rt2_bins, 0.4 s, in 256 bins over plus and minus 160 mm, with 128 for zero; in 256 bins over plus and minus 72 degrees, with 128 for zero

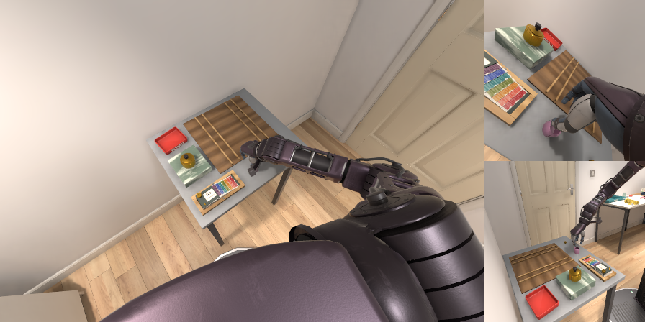R 444 -182 859, 0 0 -100, 96 29 0, 19, tips 13 17 105, 12 62 105, 5 37 62, -8 34 55, -18 33 50. Base. Head -22 61. Camera 112 -27 1507, 46 -18 -87, -37 -93 0

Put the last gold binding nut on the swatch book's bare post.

0 137 88 128 128 128 130 196 128 128 128 128 128 128 128 128 128 128 128 128 128 128 128 128 128 128 128 128
